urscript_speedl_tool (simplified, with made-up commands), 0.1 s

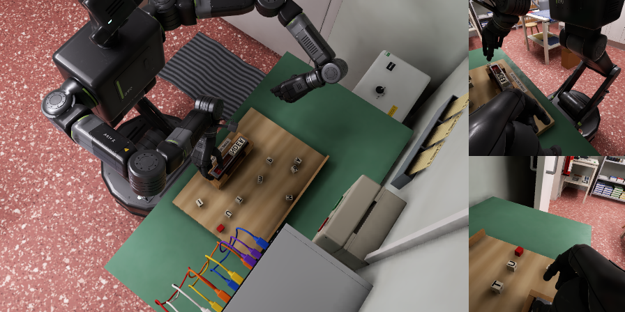R -19 1319 459, 36 89 -28, -58 -1 -81, 19, tips 15 23 124, 16 71 125, 6 43 74, -10 40 66, -21 39 60. L 197 1304 769, -31 85 43, 82 0 58, 20, tips 15 -23 124, 15 -71 126, 6 -44 74, -10 -40 66, -22 -39 59. Base. Camera 2246, 3 93 36, 100 -3 0

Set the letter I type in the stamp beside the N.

right: speedl(in_tool([0.012, 0.046, 0.012, -0.26, -0.12, 0.67]), a=5)
right: rq_move(206)
right: set_thumb([0.000, 0.000, 0.000])
right: set_index([0.000, 0.000, 0.000])
right: set_middle([0.000, 0.000, 0.000])
right: set_ring([0.000, 0.000, 0.000])
right: set_little([0.000, 0.000, 0.000])
left: speedl(in_tool([0.000, 0.000, 0.000, 0.00, 0.00, 0.00]), a=5)
left: rq_move(202)
left: set_thumb([0.000, 0.000, 0.000])
left: set_index([0.000, 0.000, 0.000])
left: set_middle([0.000, 0.000, 0.000])
left: set_ring([0.000, 0.000, 0.000])
left: set_little([0.000, 0.000, 0.000])
set_base([0.000, 0.000, 0.00])
